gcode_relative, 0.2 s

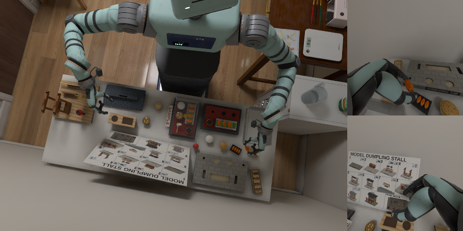R 389 -311 246, 17 64 -74, 97 -26 0, 26, tips 13 12 104, 12 66 105, 5 36 62. L 494 325 97, 33 -54 -77, -86 -52 0, 20, tips 12 -17 104, 12 -62 105, 6 -37 61. Base. Camera 528 -23 1184, -14 -1 -99, -11 99 0

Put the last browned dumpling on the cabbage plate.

T1 G91 G1 X0.0 Y0.0 Z0.0 A0.0 B0.0 C0.0 S26.3
T2 G91 G1 X-23.5 Y-10.7 Z0.0 A-0.1 B-0.4 C-7.7 S16.3
